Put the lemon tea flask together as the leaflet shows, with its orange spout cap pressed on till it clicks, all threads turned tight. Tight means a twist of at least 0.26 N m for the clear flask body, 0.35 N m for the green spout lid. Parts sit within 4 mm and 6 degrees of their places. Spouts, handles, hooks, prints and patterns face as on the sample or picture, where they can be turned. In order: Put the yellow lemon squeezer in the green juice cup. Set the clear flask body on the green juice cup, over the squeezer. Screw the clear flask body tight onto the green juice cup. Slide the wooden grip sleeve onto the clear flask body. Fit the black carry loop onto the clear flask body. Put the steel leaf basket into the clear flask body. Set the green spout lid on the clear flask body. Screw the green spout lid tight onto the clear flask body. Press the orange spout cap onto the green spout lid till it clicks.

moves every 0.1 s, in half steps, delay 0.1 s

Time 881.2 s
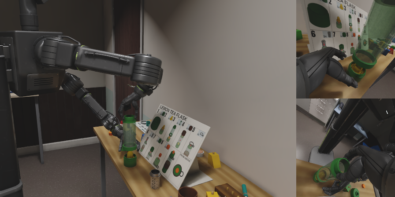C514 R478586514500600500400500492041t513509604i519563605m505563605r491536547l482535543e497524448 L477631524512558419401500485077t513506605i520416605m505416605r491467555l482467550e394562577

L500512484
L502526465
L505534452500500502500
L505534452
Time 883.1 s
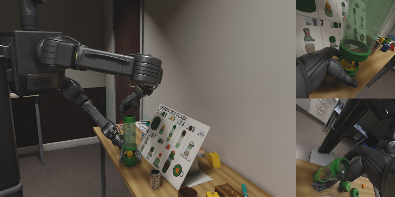C514 R478586514500600500400500492041t512509604i519563605m505563605r491536547l482535543e497524448 L479640513512558420401499485077t513506605i520416605m505416605r491467555l482467550e397568564

Lt500498500i500503500m500503500
Lt500496500i500505500m500505500
Lt500496500m500505500
Lt500496500i500504500m500505500
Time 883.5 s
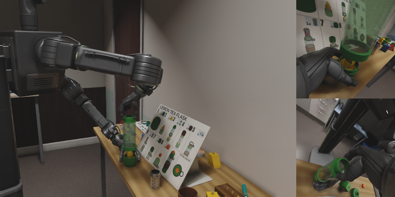C514 R478586514500600500400500492041t514509604i519563605m505563605r491536547l482535543e497524448 L479640513512558420401499485069t513502605i520420605m505420605r491467555l482467550e397568564

Lt500496500i500505500m500505500
Lt500496500m500505500
Lt500497500i500505500m500501500
Lt500497500i500499500
Rt501521497 Lt500497500i500499500m500499500
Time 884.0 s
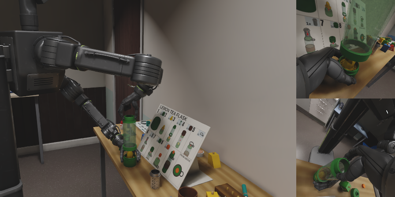C514 R478587514500600500400500492041t514509604i519563605m505563605r491536547l482535543e497524448 L479640513511558420401499485061t513498605i520425605m505424605r491467555l482467550e397568564

Li500502500m500503500
Lt500489500i499507500m500507499r500499498l500500498
Lt501482499i499511500m500511499r500500497
Lt501481499l501500498
Lt501479498i500511500m500510499r500500498l501499498
Lm500510499r500500498
Lr500500498l500500498
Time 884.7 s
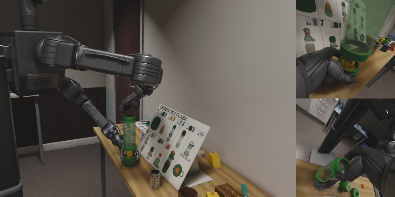C514 R478586514500600500400500492041t514509604i519563605m505563605r491536547l482535543e497524448 L479640513512558420401499485057t513495605i520427606m505426605r492466552l482466547e397568564

Lr500500498l500500498
hold
R498498499502500500500 Lr500500498l500500498
R498504490506500501500
R498512484511500502500t500522496e498494474
R498526484511500502500e499496486 Lr500499499l500499499
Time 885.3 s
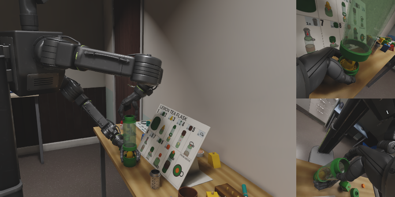C514 R478587514500600502400500492041t514509604i519563605m505563605r491536547l482535543e496524446 L479640513511558420401499485057t513495605i520427606m505426605r492466549l482466544e397568564

R498534490e501492498
R498538499502500500500e502496510
R498534500e502502518
R498528500e501504512 Lr500499499l500499499
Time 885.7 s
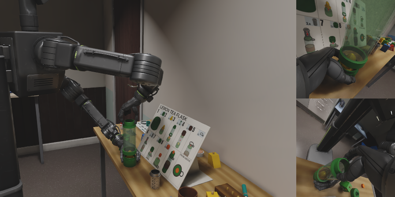C514 R478593512499600506400500492041t513509604i519563605m505563605r491536547l482535543e497523447 L479640513511558420401499485057t513495605i520426606m505426605r492466548l482465544e397568564

R496520499
R496512499
hold
hold
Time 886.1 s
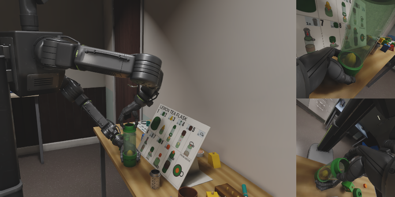C514 R478597512499600505400500492041t513509604i519563605m505563605r491536547l482535543e497524447 L479640513512558420401499485057t512495605i520427606m506426605r492465547l481464543e397568564

R498500500500530500500t501525496i499488498m500488497 Lt502476497i499513499m499513498r500499500
R498500500500564500500t502531493i499485497m500485495 Lt503470495i498516498m499515497
R498502500502598500500t503532493 Lt503469495m499516497
R496502499502616500500e480488414
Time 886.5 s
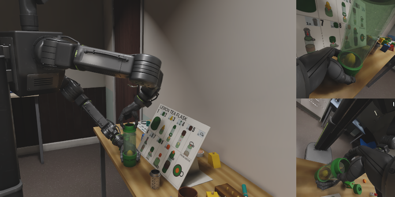C514 R478597512501600505401500514041t511509604i520563605m506563605r491536547l482535543e495524440 L479640513511558419401499485056t513495605i520427605m505426605r492464547l481464543e397568564

R496502499502624500500t505532492m499485495
R498502499502626500500
R498502500502620500500
R496502501504612501500
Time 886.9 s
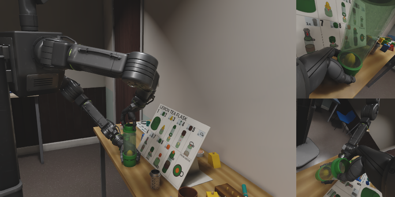C514 R478597512505600503436501577040t511510604i520563605m505563605r491536547l482535543e491521427 L479640513512558420401500485056t513495605i520427605m505426605r492464547l481464543e397568564

R494502501504608501500e475524457
R494502499502608501500
R498502500502614500500t505531492i498485496
R500502502504622499500
